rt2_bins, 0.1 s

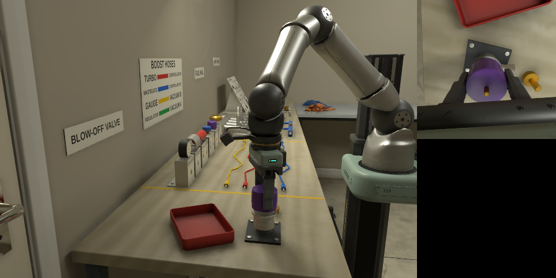R 419 -372 89, 0 0 -100, -95 -32 0, 58. Base. Camera 1146 -349 400, -95 -20 -23, -20 98 -1

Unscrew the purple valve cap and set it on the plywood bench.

0 128 128 128 128 128 164 148 128 128 128
